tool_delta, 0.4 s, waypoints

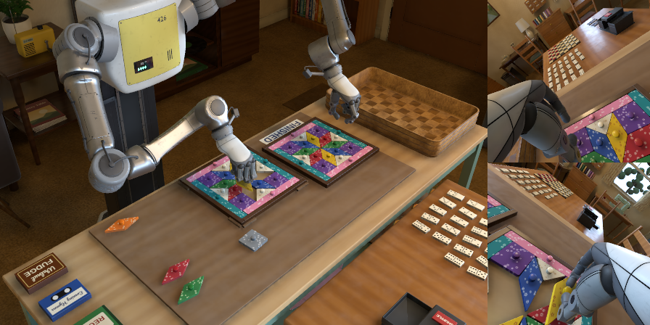R -5 1024 1279, 2 100 -1, 68 -2 -74, 2, tips 18 37 122, 19 64 123, 7 47 74, -11 44 66. L 317 950 1495, 0 100 0, -76 0 65, 11, tips 17 -32 122, 18 -70 124, 7 -47 80, -11 -44 71. Base. Camera 1092, 0 60 80, 100 0 0

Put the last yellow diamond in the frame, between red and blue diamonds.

R516510520499499521498t499503499i500497499m500500500r500500500 L500500500500500500501t500500500i500499500m500500500r500500499 B500500500
